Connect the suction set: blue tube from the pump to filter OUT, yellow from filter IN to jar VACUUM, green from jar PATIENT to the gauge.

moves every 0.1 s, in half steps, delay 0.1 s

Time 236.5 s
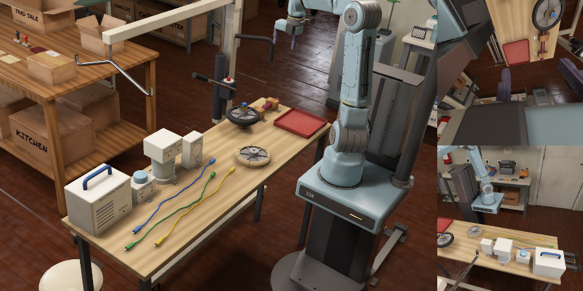C533 R586683714500600501422499562072e626626643

hold
B503500500
B512500500
B524500500
B536501500
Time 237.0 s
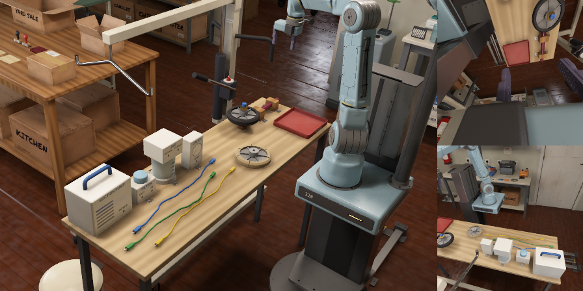C533 R583684710500600501422499562072e623626639

B546501499
B553500499
B558501499
B561501500
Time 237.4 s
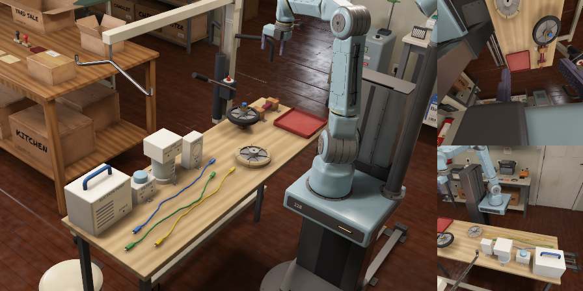C533 R572684695500600501422499562072e614626626

B561501500
B558501499
B554501499
B547501500
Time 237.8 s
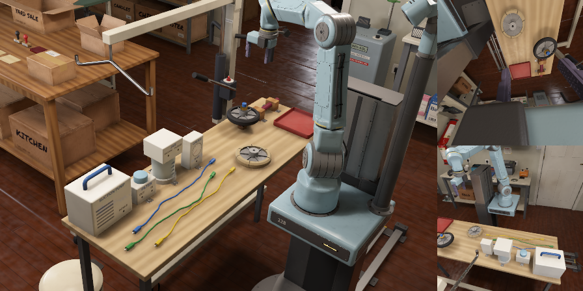C533 R556683673500600501422499562072e597626605

B539500500
B528501500
B517501499
hold
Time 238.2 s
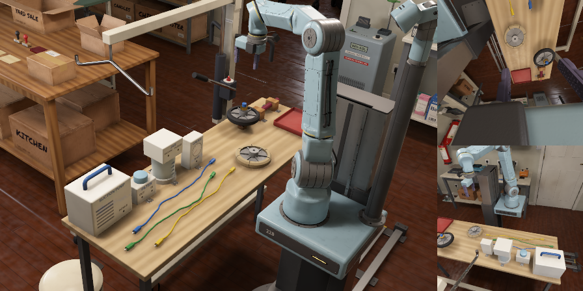C533 R546683660500600501422499563072e585626589

hold
hold
hold
hold
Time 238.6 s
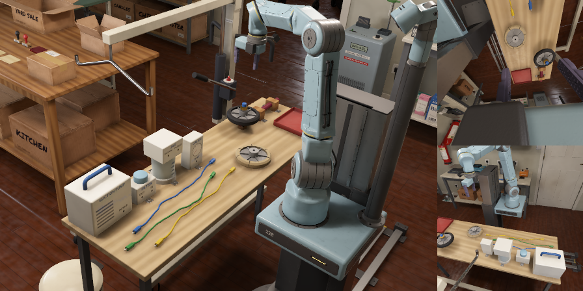C533 R546683661500600501422499563072e586626590

hold
hold
R479502479496500502460
R456506454494498504460
R435508428492496506460
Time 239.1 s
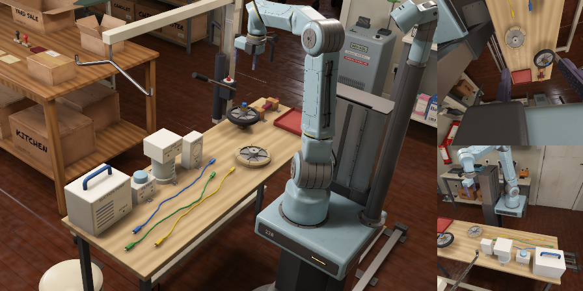C533 R543684658499600499422500563069e585625588

R421510411488496508460
R417512407486496508500
R415512405486496508500
R417510407488496508500
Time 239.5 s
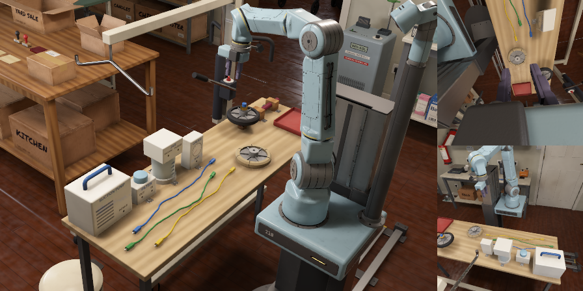C533 R526686638493599490420500560025e582625583

R417510407488498508500
R413512405486496508500
R415512405486496508500e485504515
R417510407486496510500
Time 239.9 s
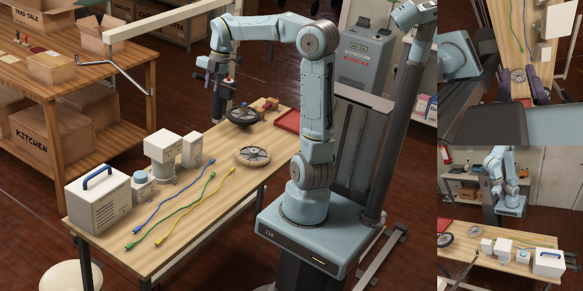C533 R507689617488597481418501557025e579625583

R417510407486498510500
R413512405486496508500
R413510407486496508500
R413510407488496510500
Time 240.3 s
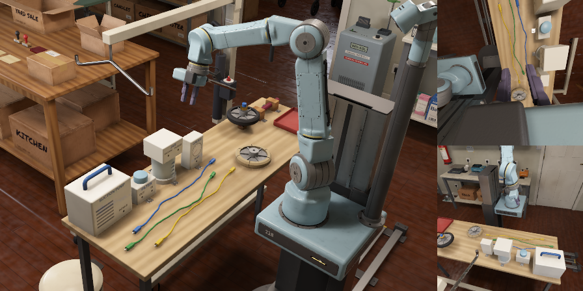C533 R488691596482594470416501555025e572627588

R415510409488498510500e449518532
R415510407486498510500
R415510409486496510500
R423510417488496508500
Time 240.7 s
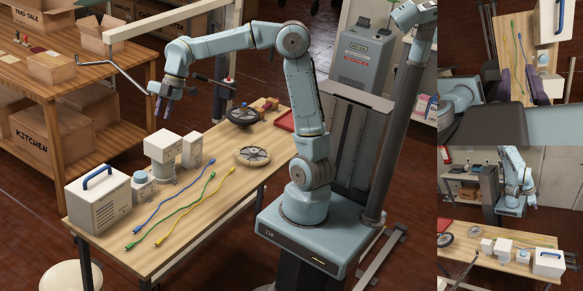C533 R470693576477589461415501553025e559632594

R436508432490498506500
R452506452492500506500
R469504471496500504500
R484502487
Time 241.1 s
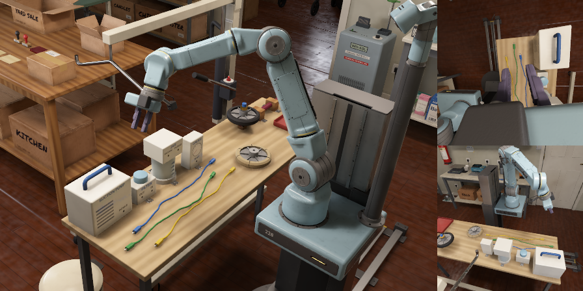C533 R458695563474585455414501551025e551635595

R496502498500500502500
R500498500
hold
hold
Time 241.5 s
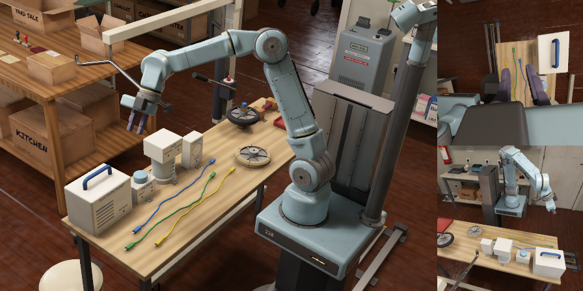C533 R456695561473585454414500551025e549636595

R500504502
R500510502e500512506
R500518500e500522506
R500526500e500528502
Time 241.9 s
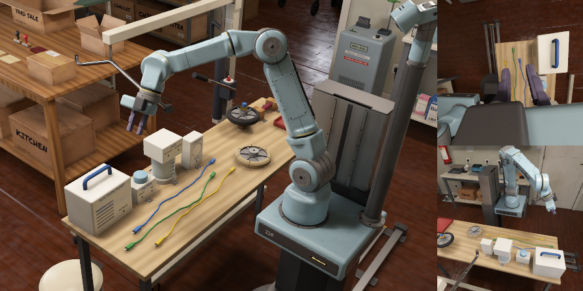C533 R456697561473585455414500551025e549638595

R500530500e500532498
R500538500e500538498
R500544500e500542500
R500548500e498544502
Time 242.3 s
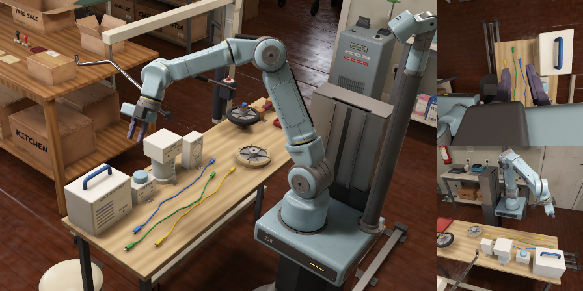C533 R456703561473585455414500551025e549644595

R500552500e498544502
R500548500e498542502
R500542500e500540500
R500538502e500540500
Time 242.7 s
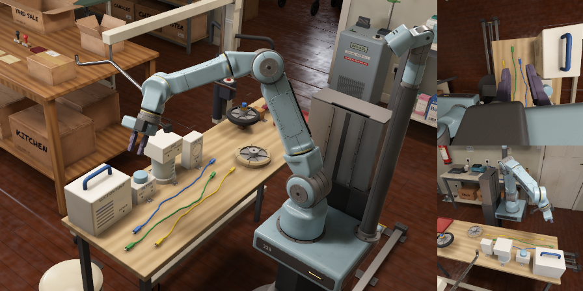C533 R456715561473585455414500551025e548656596

R500540500e500540500
R500538500e500540500
R500540500e500540500
R500540500e500540500
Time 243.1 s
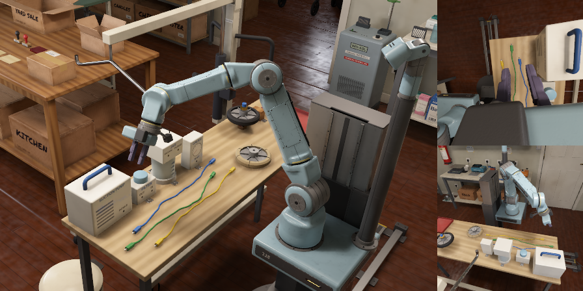C533 R456724561473585455414500551025e548665596

R500538500e500538498
R500540500e500540500
R500538500e500540500
R500538500e500540500
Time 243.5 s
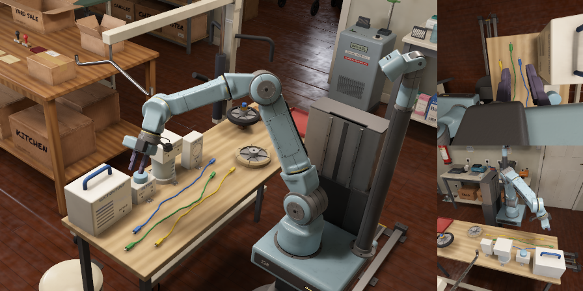C533 R456733561473585455414500551025e548674596

R500542500e500540500
R500542500e500540500
R500538500e500540500
R500538500e502540500
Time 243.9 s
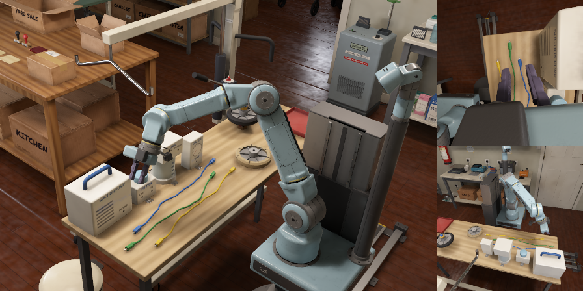C533 R456742561473585455414500551025e548683596

R500542500e500542500
R500540500e500540500
R500538500e500538500
R500540500e500538500
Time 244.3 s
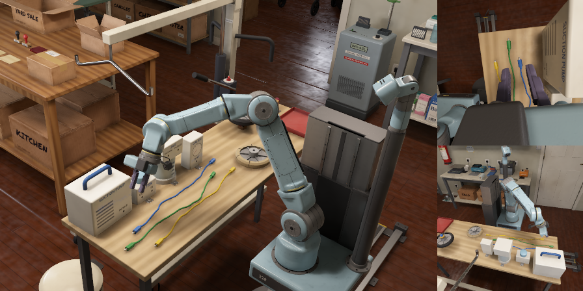C533 R456751561473585455414500551025e548692596

R500538500e500538500
R500536500e502538500
R500538500e502540500
R500540500e500540500
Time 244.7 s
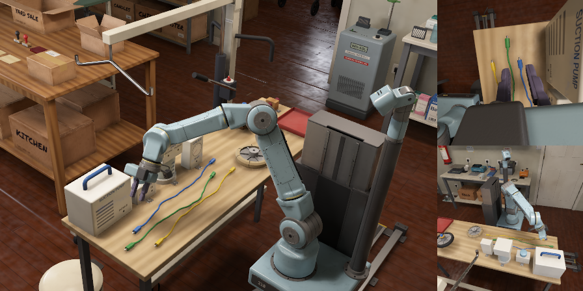C533 R456759561473585455414500551025e548700596

R500542500e500540500
R500538500e500540500
R500540500e500540500
R500540500e500540500
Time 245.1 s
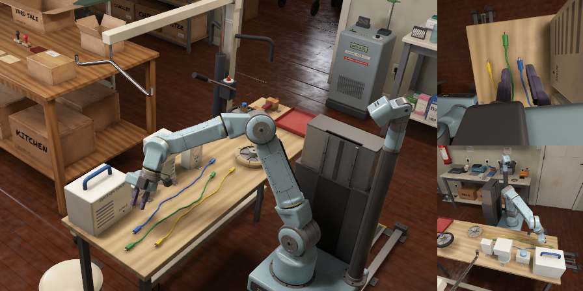C533 R456768561473585455414500551025e548709596

R500538500e500540500
R500540500e500540500
R500538500e500540500
R500534500e502540498
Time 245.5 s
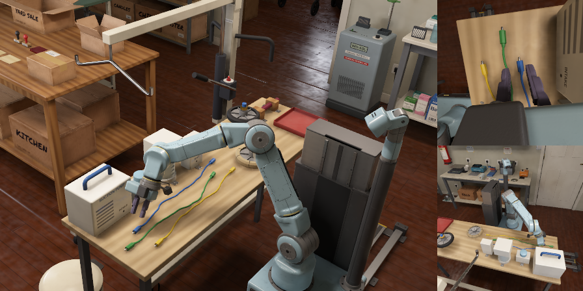C533 R456776561473585455414500551025e548716596

R500526500e504536498
R500520500e502526498
R500512500e500514500
R500504500e500504500
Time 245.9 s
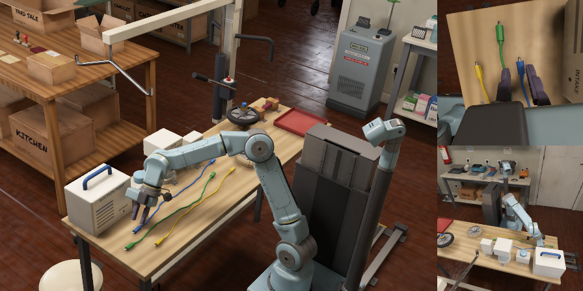C533 R456782561473585455414500551025e549724595

hold
R500502500
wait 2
R498516510
R497530516
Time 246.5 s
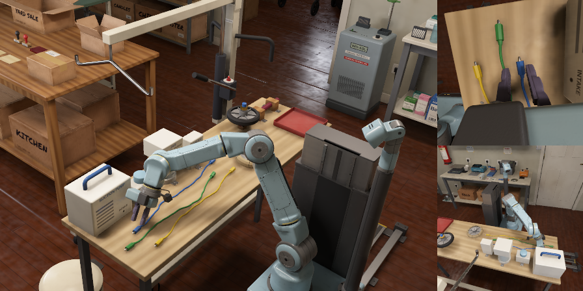C533 R456783561473585455414500551025e549724596

R494534510
R494530496
R496526494
R500522498
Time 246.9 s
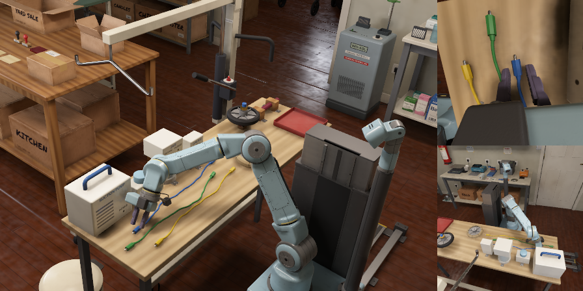C533 R455790562473585454414500551025e546726597

R502516500
R500508500498500500500
hold
hold
